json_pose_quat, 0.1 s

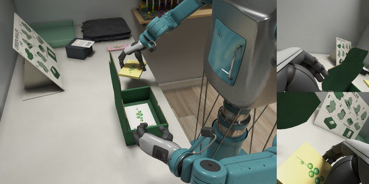R 438 -225 117, 0 -1 -100, 87 -50 0, 89, tips 15 -8 124, 21 95 125, 4 95 125. L 490 258 221, -24 -89 -38, -95 30 -8, 31, tips 15 -24 124, 21 -69 125, 4 -70 125. Base. Camera 640 700 722, -19 -76 -62, -97 25 -1
{"right": {"position": [0.438, -0.225, 0.117], "rotation": [0.003, 0.865, 0.502, -0.001], "gripper": 0.089, "thumb": [0.015, -0.008, 0.124], "index": [0.021, 0.095, 0.125], "middle": [0.004, 0.095, 0.125]}, "left": {"position": [0.490, 0.258, 0.221], "rotation": [0.427, 0.474, -0.682, 0.357], "gripper": 0.031, "thumb": [0.015, -0.024, 0.124], "index": [0.021, -0.069, 0.125], "middle": [0.004, -0.070, 0.125]}, "base": [0.000, 0.000, 0.000]}

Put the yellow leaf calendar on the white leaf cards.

{"right": {"position": [0.445, -0.162, 0.119], "rotation": [0.001, 0.817, 0.577, 0.004], "gripper": 0.074, "thumb": [0.015, 0.016, 0.128], "index": [0.021, 0.081, 0.126], "middle": [0.004, 0.086, 0.125]}, "left": {"index": [0.021, -0.070, 0.125]}}
